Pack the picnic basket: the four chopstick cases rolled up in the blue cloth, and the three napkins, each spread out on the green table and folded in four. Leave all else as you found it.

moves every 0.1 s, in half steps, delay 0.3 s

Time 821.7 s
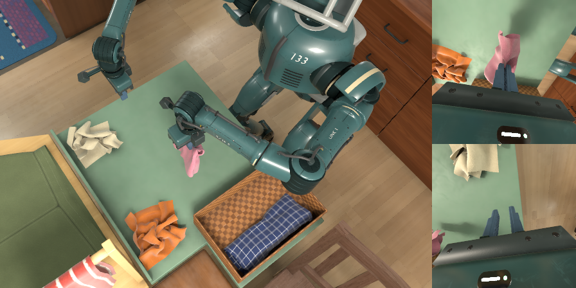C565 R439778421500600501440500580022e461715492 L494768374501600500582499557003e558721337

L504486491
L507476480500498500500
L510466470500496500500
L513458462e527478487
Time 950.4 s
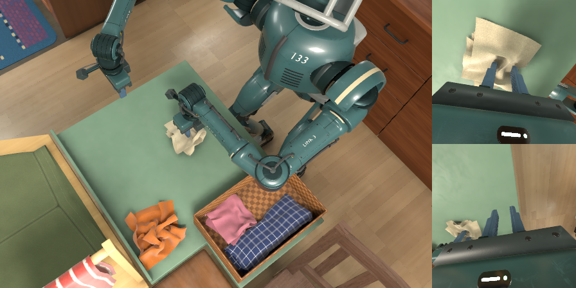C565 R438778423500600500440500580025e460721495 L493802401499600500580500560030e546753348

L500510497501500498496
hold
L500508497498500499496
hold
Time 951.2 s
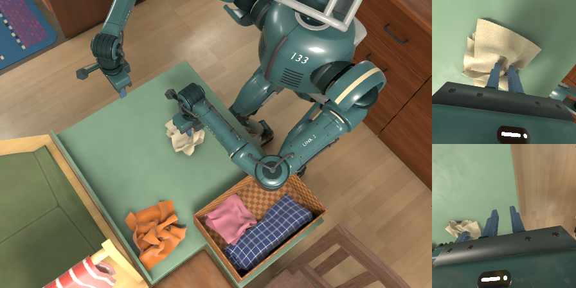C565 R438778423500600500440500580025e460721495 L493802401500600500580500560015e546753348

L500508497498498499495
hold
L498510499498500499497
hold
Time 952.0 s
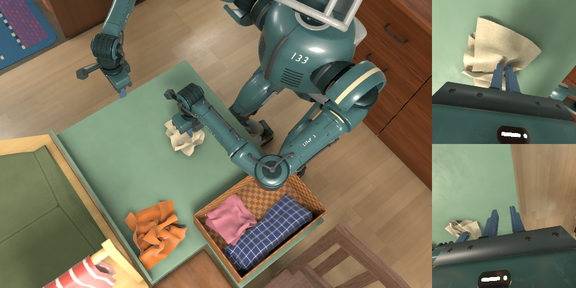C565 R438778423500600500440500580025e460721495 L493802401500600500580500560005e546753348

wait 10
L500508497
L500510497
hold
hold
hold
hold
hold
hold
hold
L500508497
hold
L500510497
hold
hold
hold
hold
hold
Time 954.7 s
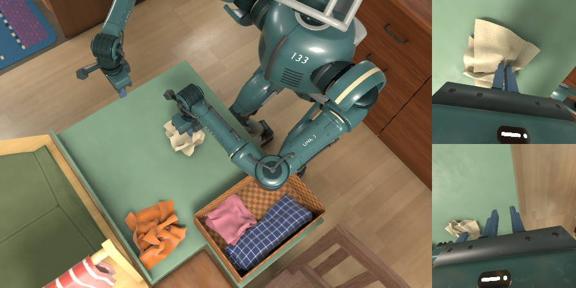C565 R438778423500600500440500580025e460721495 L492802401500600500580500560004e546753348

hold
hold
hold
hold
hold
hold
hold
L501508498
hold
L500510497
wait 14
L500508497
hold
hold
hold
L498504496
L498498496
L498486496
L497472498
L498460496
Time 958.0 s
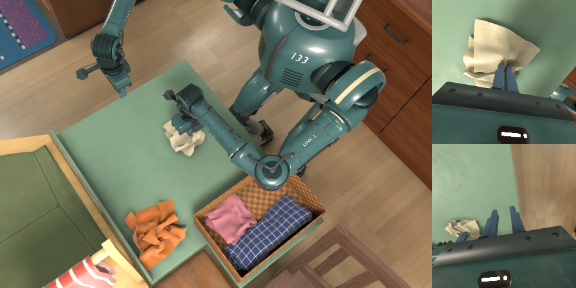C565 R438778423500600500440500580025e460721495 L492802400500600500580500560004e546753348

L496456495
L496456492
L494456491
L495456486
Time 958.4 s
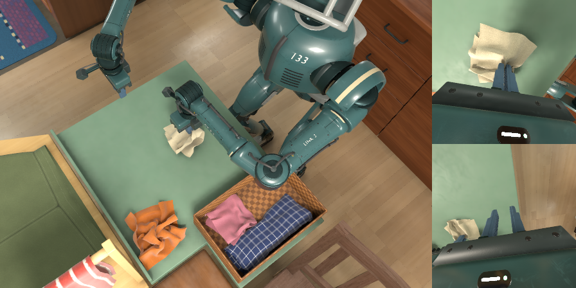C565 R438778423500600500440500580025e460721495 L492795400500600500580500560004e545750348

L495456484
L495458484498498499500
L494460481e501464496
Re500502500 L493462480e507452490
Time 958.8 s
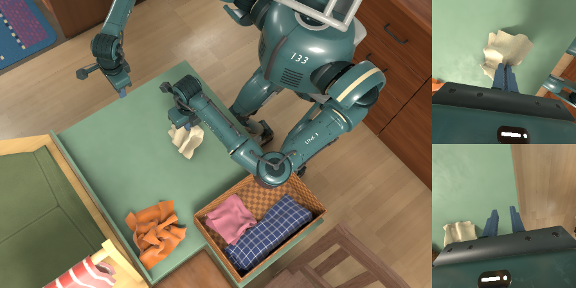C565 R438778423500600500440500580025e460721495 L491786397500600500580500560004e545745347

L493462475e506460492
L495466479e508472493
L496472482e506480495
L495480486e505484496
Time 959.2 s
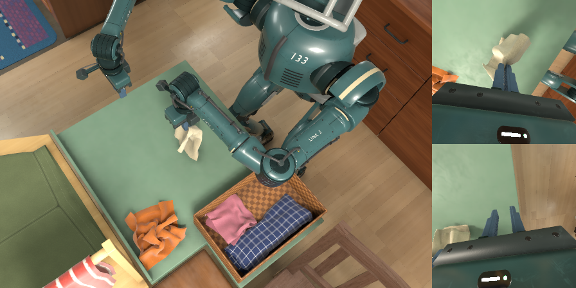C565 R438778423500600500440500580025e460722495 L489777393500600499579500561004e546738346

L497486490e505484496
hold
hold
hold
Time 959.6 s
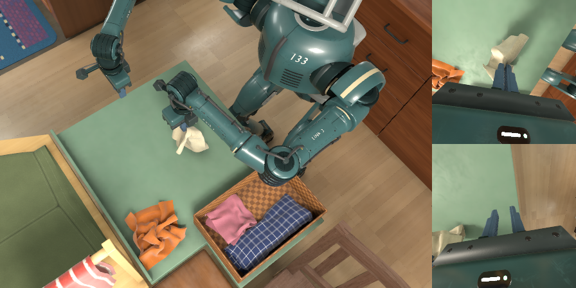C565 R438778423500600500440500580025e460722495 L489771390500600500579500561004e547733345

hold
hold
hold
hold
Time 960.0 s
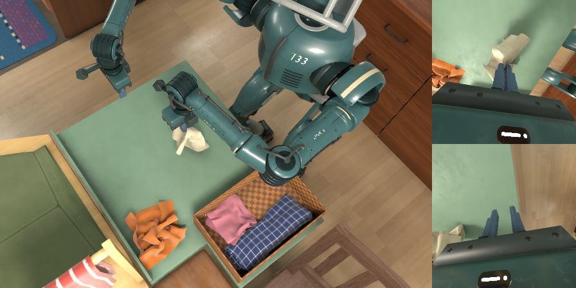C565 R438778423500600500440500580025e460722495 L489771389500600500579500561004e547732345

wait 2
L498500499
L496498495
L494498491
L487496483
L482494477
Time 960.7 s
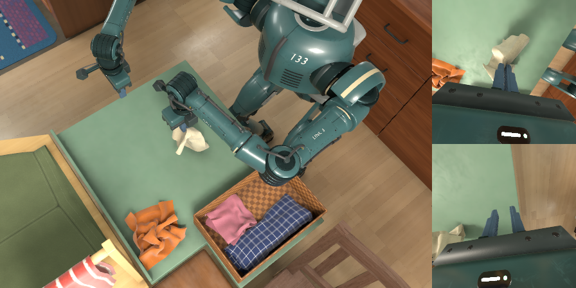C565 R438778423500600500440500580025e460722495 L488771389500600500579500561004e547732345

L477492471
L475492467
L472492464
L472494464
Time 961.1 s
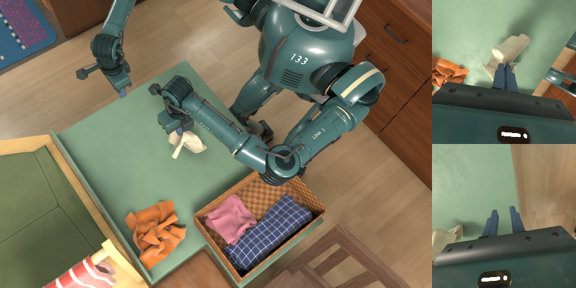C565 R438778423500600500440500580025e460722495 L486770385500600500579500561004e547731345

L472494464
L472494464
L470494466
L470496466
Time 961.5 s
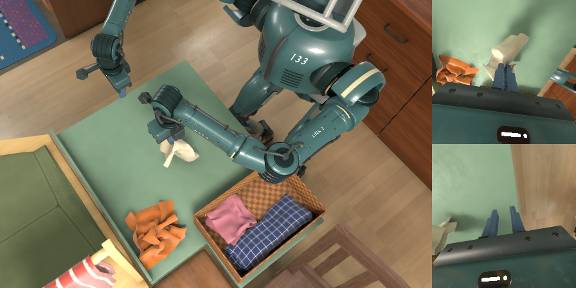C565 R438778423500600500440500580025e460722495 L480768377501600500579500561004e546731346

L469498468499502502500
L471500469
L478510479e495496511
L488522493
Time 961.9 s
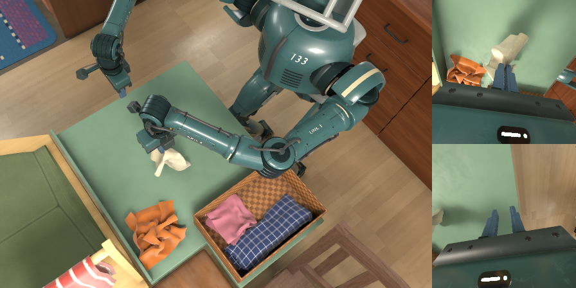C565 R438778423500600500440500580025e460722495 L473767370501600500580499561004e544730349

L497530508
L502534521
L509524532
L512514538
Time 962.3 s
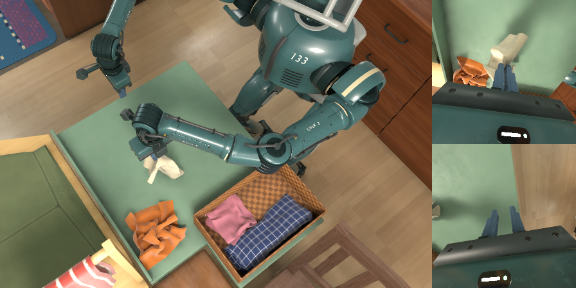C565 R438778423500600500440500580025e460722495 L469770366500600500580500560004e542729352

L514510542
L515508543
L519508541
L522510538
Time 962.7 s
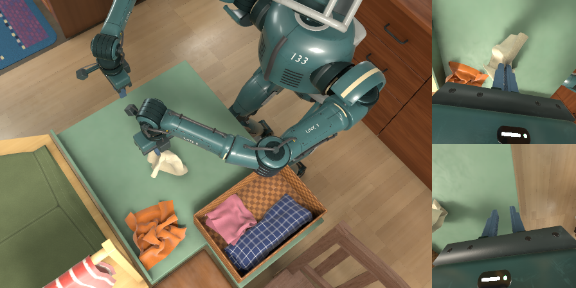C565 R438778423500600500440500580025e460722495 L471775373500600499580500560004e542733351

L524514535
L525516533e506506492
L526518532e506506492
L528518530e506512492
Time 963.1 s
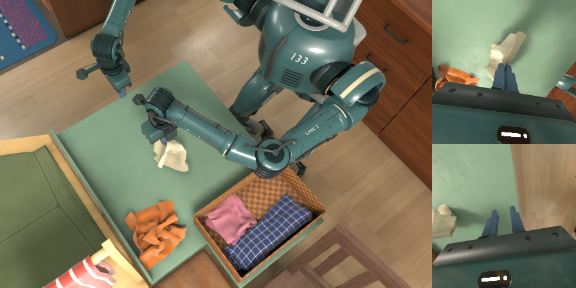C565 R438778423500600500440500580025e460722495 L475777382500600499580501560004e542734351

L529522528e506514492
L528522526e506512492
L528522526e505512494
L531522525
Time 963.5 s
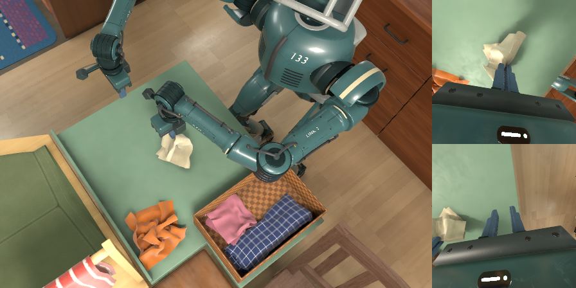C565 R438778423500600500440500580025e460721495 L481781389500600499580501560004e543737349

L531524522
L529524521
L531526522503500500500
L531526522
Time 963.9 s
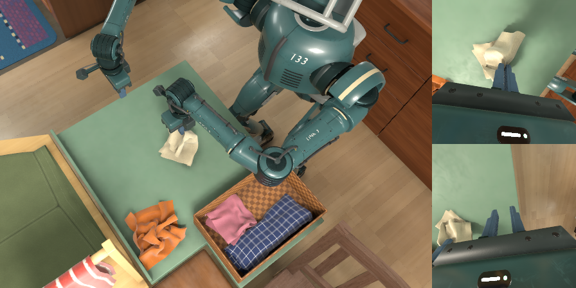C565 R438778423500600500440500580025e460722495 L487786395500600499580501560004e545739347

L526522519
L523520517
L516516512
L510510507
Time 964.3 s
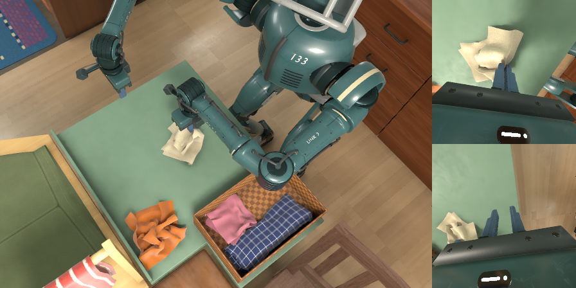C565 R438778423500600500440500580025e460722495 L494792399500600500580500560004e546743346

hold
hold
hold
L500500497500496500500
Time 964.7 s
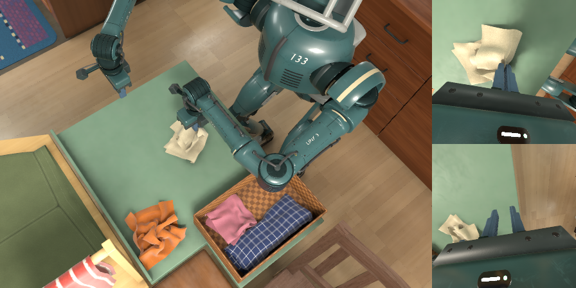C565 R438778423500600500440500580025e460722495 L497795401500600500580500560004e547745346

L501500496498492499500
L500502493498486499500
L497502490500480500500
L498504486500474500500
L498508486500470500500
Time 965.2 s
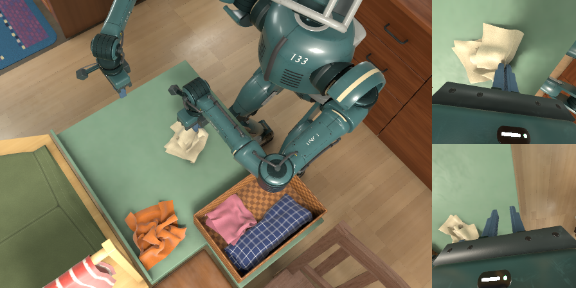C565 R438778423500600500440500580025e460722495 L497795401500600499577500563004e547745345

L500514490500470500500
L500518493500472500500
L501518496500480500500
L502518497500488500500e505504496
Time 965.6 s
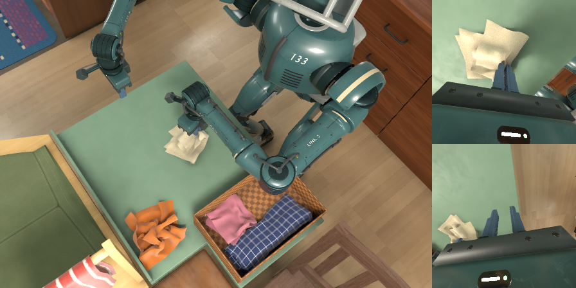C565 R438778423500600500440500580025e460722495 L496796398500600500563500578004e548746344

L501514498500494500500e500498500
L500508500500498500500
L500506500
L500502500
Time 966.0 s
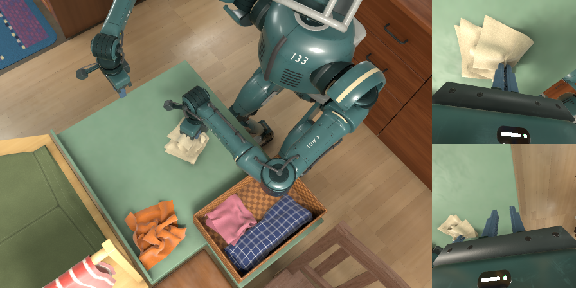C565 R438778423500600500440500580025e460722495 L497800397500600500552500585004e549748344

hold
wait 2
L500506500
L500508500
hold
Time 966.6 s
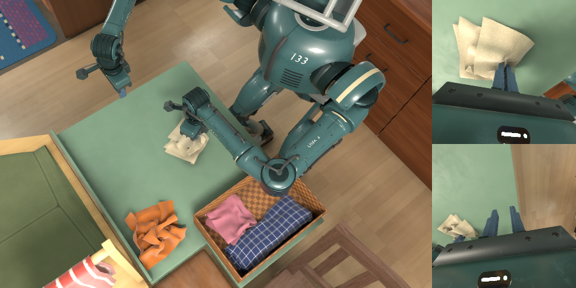C565 R438778423500600500440500580025e460722495 L496801397500600500552500586004e549748344

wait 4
L500502500500498500505
hold
L498502499500500500506
hold
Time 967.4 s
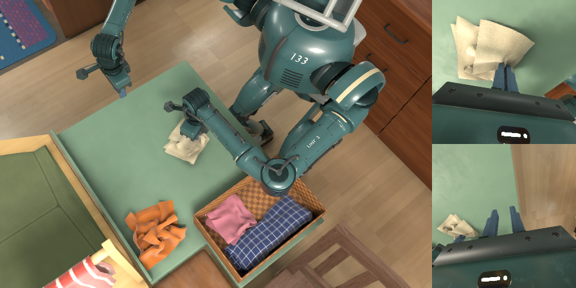C565 R438778423500600500440500580025e460722495 L496802397500600500552500586004e549748344

L498502499500500500507
hold
L498504499500500500506
hold
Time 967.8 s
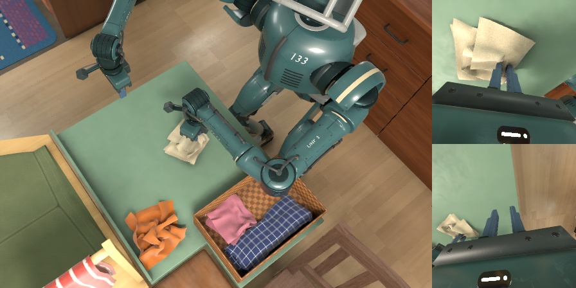C565 R438778423500600500440500580025e460722495 L496802397500600500551500586012e549749344

L501502498500500500507
L500504497
L500504497500500500506
hold
